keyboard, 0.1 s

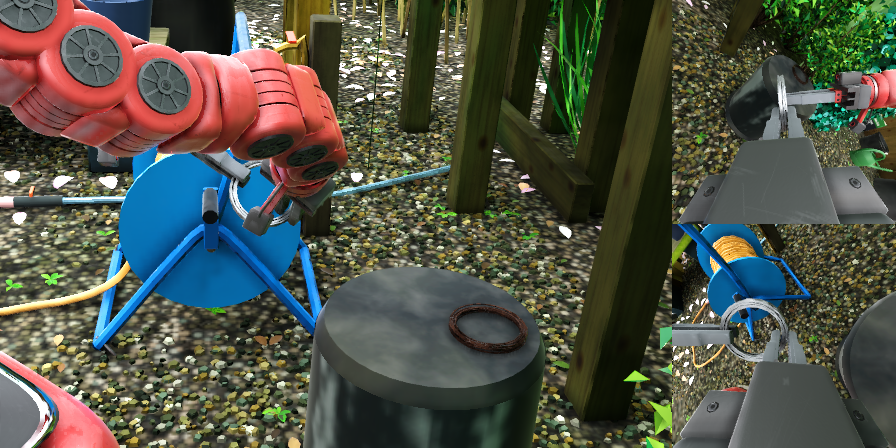R -36 447 922, -10 71 70, 79 49 -37, 11. L -103 415 956, 84 43 -32, 10 -71 -70, 9. Camera 857, 3 45 89, 100 -6 0

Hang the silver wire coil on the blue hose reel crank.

R> w1 z17 L> x9
